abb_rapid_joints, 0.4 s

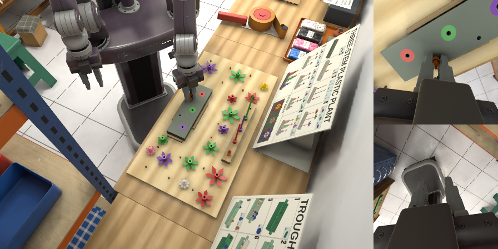R joints 14 -14 10 145 1 31 -4, 270 -239 135, 14 -3 -99, -19 -98 0, 32. L joints -24 14 25 110 -7 23 29, 399 52 48, 15 -1 -99, -2 -100 1, 12. Torso joints 646. Camera 937 -209 873, -46 21 -87, 43 90 -1
T_ROB_R: MoveAbsJ [13.8,-14.2,10.3,144.6,0.6,31.0,-3.5], vmax, fine, tool0;
T_ROB_R: g_MoveTo 31.5;
T_ROB_L: MoveAbsJ [-23.6,14.0,25.2,110.2,-7.1,22.6,28.7], vmax, fine, tool0;
T_ROB_L: g_MoveTo 12.5;
Set_torso [645.8];

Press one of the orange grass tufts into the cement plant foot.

T_ROB_R: MoveAbsJ [13.8,-14.1,10.3,144.5,0.7,31.1,-3.5], vmax, fine, tool0;
T_ROB_L: MoveAbsJ [-23.5,14.8,25.8,110.1,-7.3,21.3,28.9], vmax, fine, tool0;
T_ROB_L: g_MoveTo 0.4;
